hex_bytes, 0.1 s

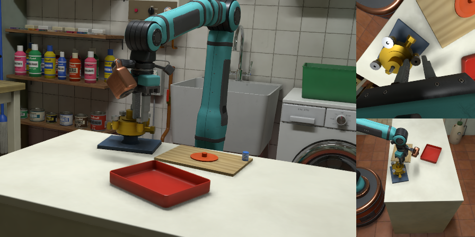R -93 248 1190, 0 100 0, 65 0 -76, 31. Camera 351, 1 21 98, 100 -6 0

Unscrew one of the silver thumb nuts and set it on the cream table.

802804801803802A99B8A
